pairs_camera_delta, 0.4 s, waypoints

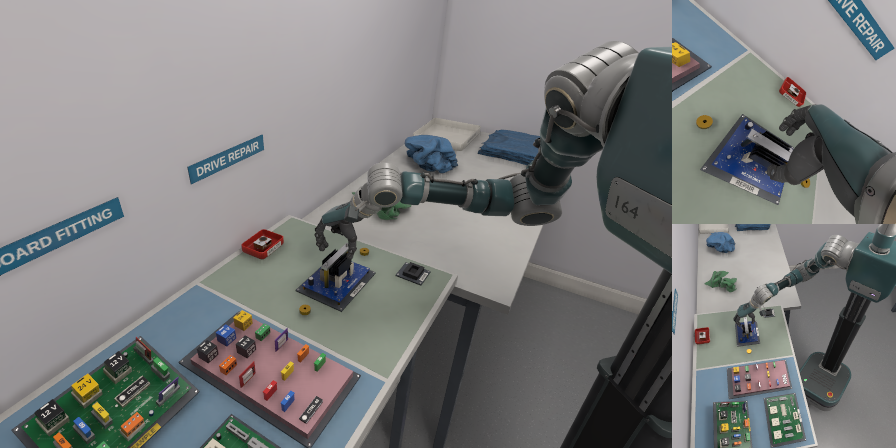R 1 61 991, -1 84 53, -85 -29 44, 58, tips 15 10 125, 24 83 126, 7 84 126, -10 39 65, -21 39 59. Base. Camera 681, 1 -85 -53

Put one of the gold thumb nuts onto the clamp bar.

position x=-39 y=+7 z=-67 rotation rx=+0.4 ry=-26.4 rz=-17.0 thumb thumb_x=+0 thumb_y=-1 thumb_z=+0 index index_x=+0 index_y=+1 index_z=+0 middle middle_x=+0 middle_y=+0 middle_z=+0 ring ring_x=+0 ring_y=+1 ring_z=+1 little little_x=+0 little_y=+0 little_z=+1 | base forward=+0 left=+0 turn_left=+0.0
